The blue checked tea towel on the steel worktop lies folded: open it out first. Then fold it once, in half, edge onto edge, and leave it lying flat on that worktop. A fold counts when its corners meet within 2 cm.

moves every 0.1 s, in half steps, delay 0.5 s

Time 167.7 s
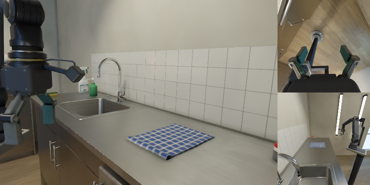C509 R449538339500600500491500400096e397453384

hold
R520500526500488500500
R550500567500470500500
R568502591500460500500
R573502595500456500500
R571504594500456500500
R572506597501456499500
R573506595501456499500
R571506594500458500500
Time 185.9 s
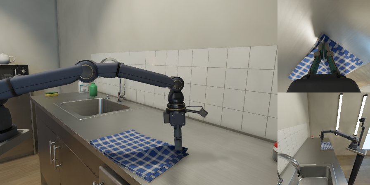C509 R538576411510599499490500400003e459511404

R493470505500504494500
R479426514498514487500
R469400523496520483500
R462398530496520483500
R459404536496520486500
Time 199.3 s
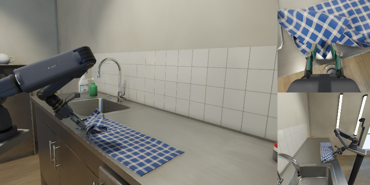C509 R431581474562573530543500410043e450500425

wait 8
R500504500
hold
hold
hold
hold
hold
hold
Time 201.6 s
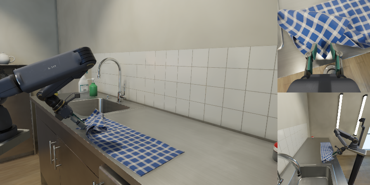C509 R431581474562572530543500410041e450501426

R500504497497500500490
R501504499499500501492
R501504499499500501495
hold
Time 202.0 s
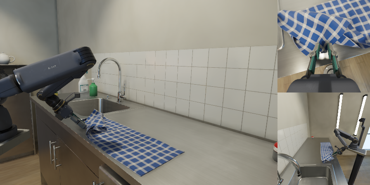C509 R431581474562572531544501410024e450500426

hold
hold
hold
hold
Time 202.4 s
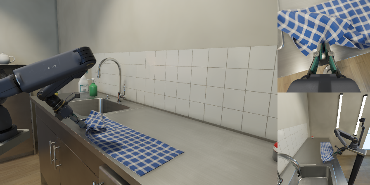C509 R431581474562572530544500410006e450500425

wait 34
R501496501500502503500
R506482503499500510500
R510470504499500513500
R510466504499500513500
R507474504499500510500
hold
R500498500
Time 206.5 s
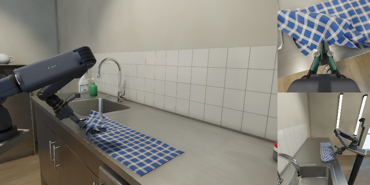C509 R431581474562573530543500410003e450500425

hold
hold
R515474508498500520500e508494443
R530446514496500540500e510490399
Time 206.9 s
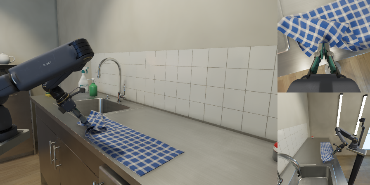C509 R433575475555579529543503410003e451494415

R538436518497500545500e508500405
R539438522498500547500e511516434
R547440526498500547500e515530460
R554446527497500545500e518540486
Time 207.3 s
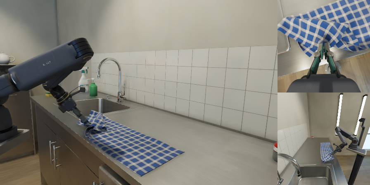C509 R433574475555579529543504410003e451494415

R557462527497500545500e520548510
R558478531497500545500e521552530
R558492531497500545500e518554546
R557502530495500544500e514552559
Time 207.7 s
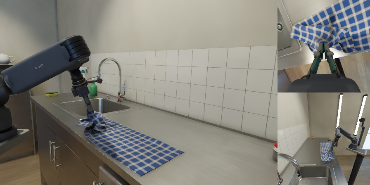C509 R442560479522594526539516409003e453494396

R561508534496500540500e508548572
R566510538498500536500e497542587
R569528537500502521500e490538588
R570554539
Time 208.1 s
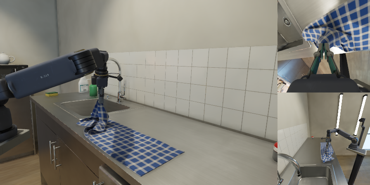C509 R454552486487596524531527409003e457504397

R564574533503502494500
R554584527505502491500
R541576521507504490500
R528562514507504490500
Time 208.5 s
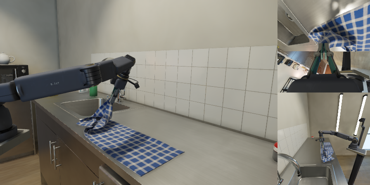C509 R468554494459588522523533408003e459515413

R516538506
R507514501
hold
hold
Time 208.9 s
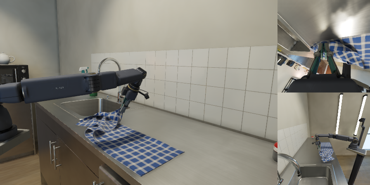C509 R481570500460588525522536409003e455524429

hold
hold
hold
hold
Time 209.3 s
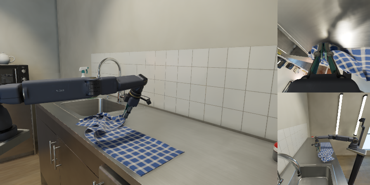C509 R483576501463589527522537410003e455528430

hold
R500500500500500500531
hold
hold
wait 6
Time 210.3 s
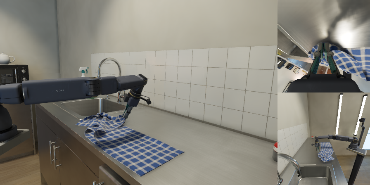C509 R484576501464589527522537410005e455528430

hold
R501496501500500497508
R510460504495502485500
R519416506487500470500e489438512
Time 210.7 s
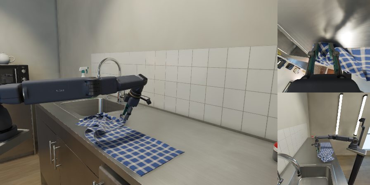C509 R484576501464589527522537410034e455528430

R483406504480490466500e489428501
R430424497479478470500e495430482
R399452487480470477500e498442469
R387472482485466484500e498454469
